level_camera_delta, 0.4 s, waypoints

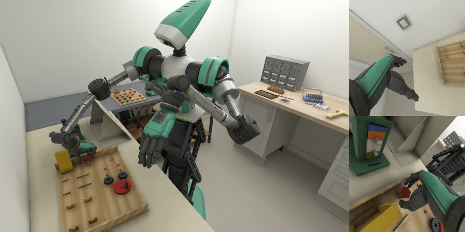R -456 712 820, 0 100 0, 48 0 88, 48, tips 15 15 124, 24 78 125, 6 78 125, -10 40 66, -22 40 59. L -56 397 492, 0 100 0, 55 0 83, 96, tips 15 12 123, 21 -106 124, 4 -106 125, -13 -107 122, -28 -104 102. Base. Camera 1631, 1 48 88, 100 -2 0

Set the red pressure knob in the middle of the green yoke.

R500500500500500500486t500507500i500492500m500492500r500500500l500500499 L500500500 B500500500
